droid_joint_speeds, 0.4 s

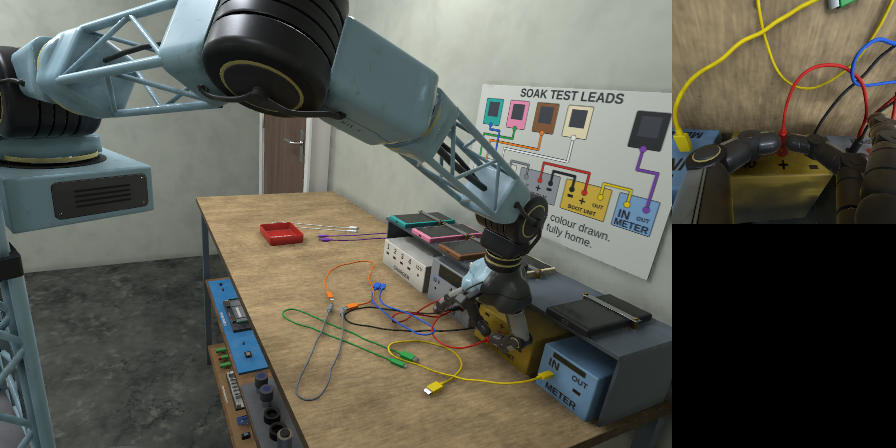R joints 85 78 58 84 -66 48 -85, 598 -585 43, 23 5 -97, 30 95 12, 4, tips 0 -16 158, 30 112 167, 0 11 159, -30 110 168. Torso joints 621. Base. Camera -140 -821 489, 71 63 -32, 68 -73 7

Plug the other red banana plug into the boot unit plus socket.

[0.16, 0.04, 0.02, 0.18, -0.07, -0.27, -0.07, 0.91, 0.000, -0.004, 0.001, 0.000, 0.010, -0.007, 0.000, 0.008, 0.003, 0.000, 0.013, -0.010, 0.000, 0.001, 0.000, 0.002]
